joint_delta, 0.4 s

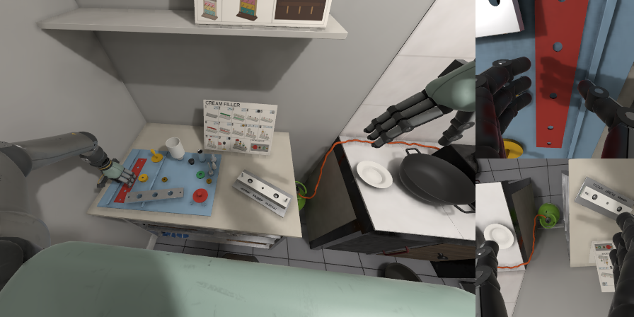R joints 170 46 -146 116 -84 46 47, 409 -342 1361, 0 0 -100, 0 100 0, 126, tips 0 -75 145, 23 74 147, 0 74 147, -23 74 147. L joints 76 60 -124 51 -48 20 2, 469 641 869, 0 0 -100, -2 100 0, 53, tips 0 36 145, 23 -34 147, 0 -34 147, -23 -34 147. Torso joints 890. Base. Camera 128 9 1608, 60 6 -80, 10 -99 0

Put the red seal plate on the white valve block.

Rt500500500i500500500m500500500r500500500 L483496506493514500508501t500500500i500500499m500500500r500501499 B500500500
